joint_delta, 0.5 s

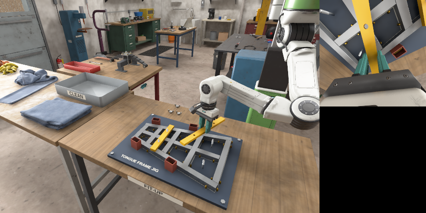R joints -22 57 107 128 126 98 -87, 611 -263 108, -1 0 -100, -36 -93 0, 28. Torso joints 538. Base. Camera 1355 -92 658, -75 -43 -50, -49 87 -1

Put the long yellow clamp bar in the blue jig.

R419489464436499496457472 T501 B500500500
